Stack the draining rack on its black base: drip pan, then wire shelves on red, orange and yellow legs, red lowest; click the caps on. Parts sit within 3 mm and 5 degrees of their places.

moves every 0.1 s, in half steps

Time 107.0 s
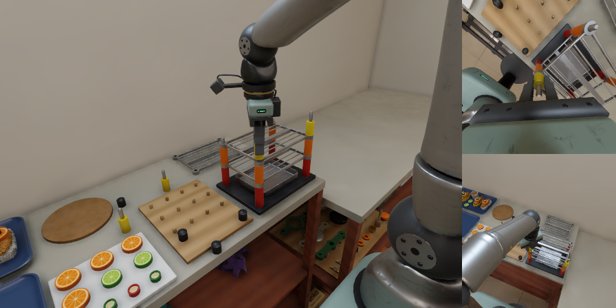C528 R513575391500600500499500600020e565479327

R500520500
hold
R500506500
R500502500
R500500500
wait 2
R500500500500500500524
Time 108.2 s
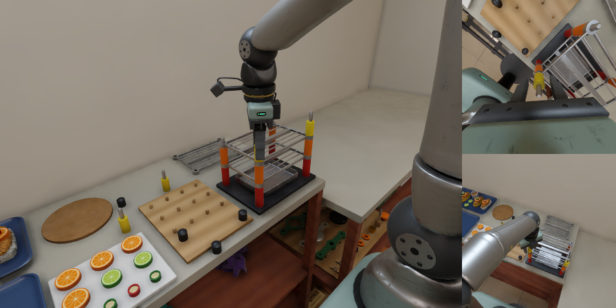C528 R513576391500600500499500600044e564479327

R500480500
R485476496
R457484494
R430500489500504500500
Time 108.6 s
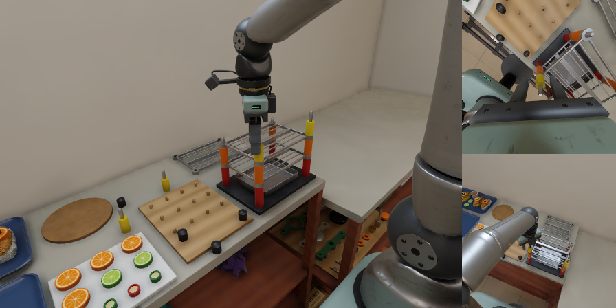C528 R509572391500600500499500600044e564479328

R410514483500508500500
R398524480500512500500
R396530481500514500500
R396532481500514500500
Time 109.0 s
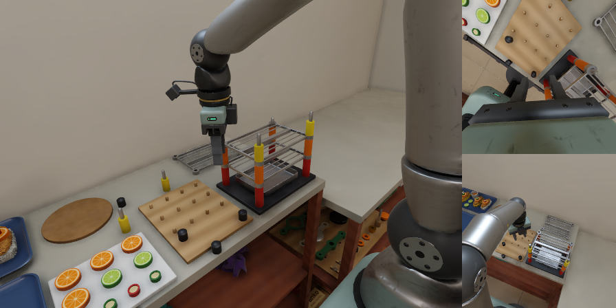C528 R488577387500600500507500600044e553481337

R398532480501514502500
R398532480501516502500
R398532482500516500500
R398534482500514500500
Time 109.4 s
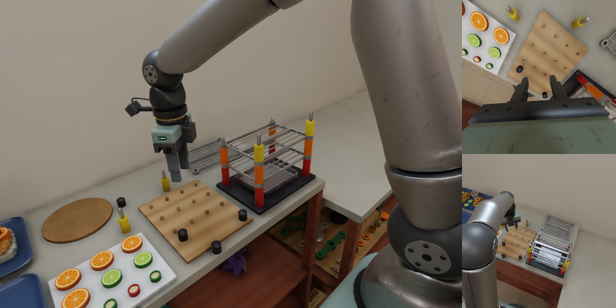C528 R465584382501600500519500598044e538487346

R398534480501514502500
R399534479499514503500
R398536482499514503500
R406538484501512502500
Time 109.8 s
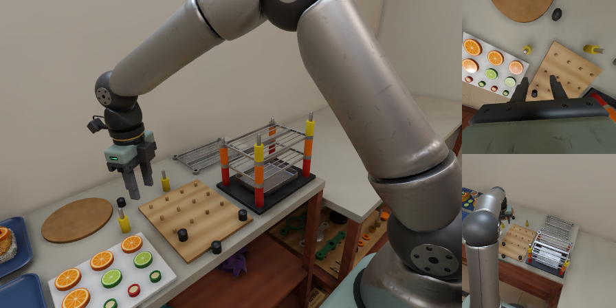C528 R442592378500600500530500595044e520497351

R422536486
R445528491500502500500
R471518496
R490508498
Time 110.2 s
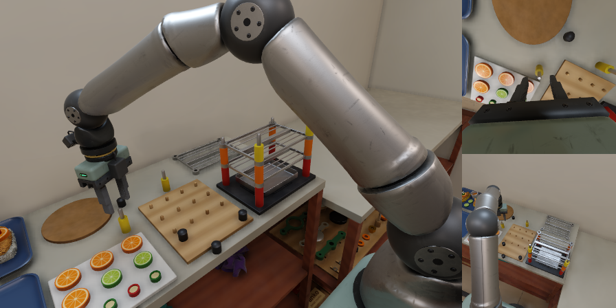C528 R429598376501600500533500594044e510506352

hold
hold
hold
hold
hold
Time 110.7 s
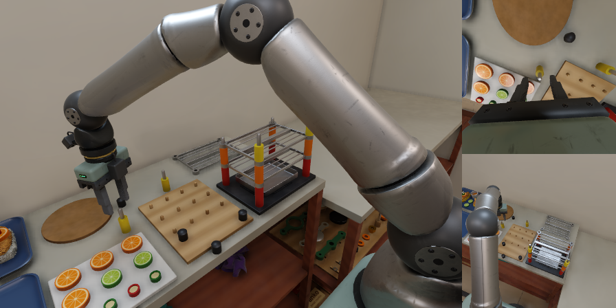C528 R429599376500600500533500595044e510506352

R503514501
R503530501
R503548501
R503556501
